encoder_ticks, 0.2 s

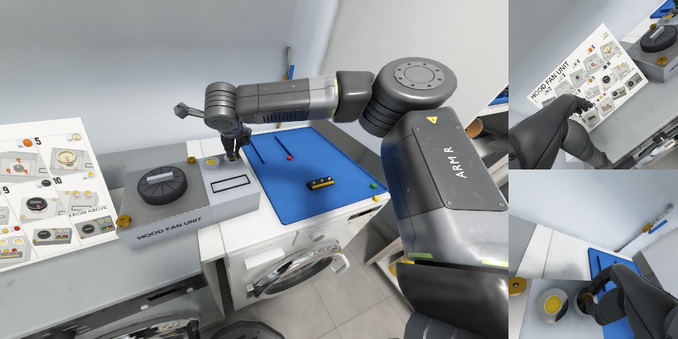R joints 124 26 -110 97 74 -84 100, 569 -126 117, 2 0 -100, 87 -49 2, 14, tips 17 38 121, 22 64 123, 6 70 125, -10 42 56, -22 41 51. L joints 127 100 -78 124 97 -92 20, 331 422 203, 0 0 -100, -100 9 0, 96, tips 15 12 123, 21 -106 124, 4 -106 125, -13 -107 122, -28 -104 102. Torso joints 204. Base. Head -20 35. Camera 141 -29 446, 69 -28 -67, -34 -94 5
3456,2347,796,3153,2895,1089,3183,14,17,38,121,22,64,123,6,70,125,-10,42,56,-22,41,51,3496,3187,1162,3455,3149,999,2273,96,15,12,123,21,-106,124,4,-106,125,-13,-107,122,-28,-104,102,204,0,0,2048,1820,2446

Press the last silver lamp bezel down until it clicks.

3460,2347,804,3148,2911,1081,3170,34,16,21,124,23,75,125,6,76,125,-10,41,62,-21,38,54,3497,3186,1163,3455,3149,997,2274,96,15,12,123,21,-106,124,4,-106,125,-13,-107,122,-28,-104,102,204,0,0,2048,1820,2446
